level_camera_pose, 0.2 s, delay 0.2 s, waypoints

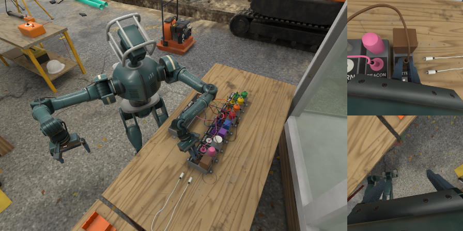R -495 753 452, 0 100 0, -90 0 -44, 110. L 82 909 521, 43 79 -44, -73 2 -68, 14. Base. Camera 988, -3 74 67, 100 4 0
R376688363500600500410500456110 L521727380543579456427502432014 B500500500

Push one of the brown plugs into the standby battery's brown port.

R377688363500600500410500456110 L521732380542580457427501432000 B500499500
